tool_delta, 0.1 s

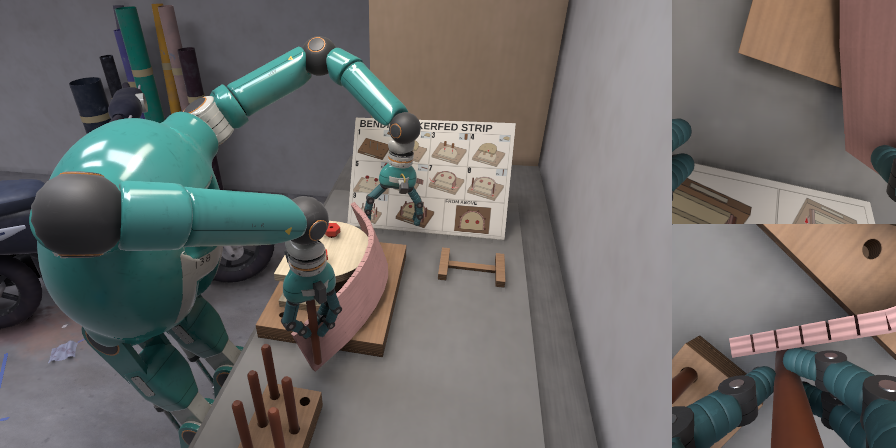R -75 605 619, -3 100 6, 86 0 51, 5, tips 0 -12 145, 12 8 147, -12 11 146. L 108 642 1040, -12 99 -3, -99 -12 -2, 108, tips 0 62 146, 12 -63 147, -12 -63 147. Base. Camera 739, -3 53 85, 100 6 0

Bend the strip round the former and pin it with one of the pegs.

R503499500500501501495t500508497i500496498m500492497 L500502501500500500507t500507499i500500500m500500500
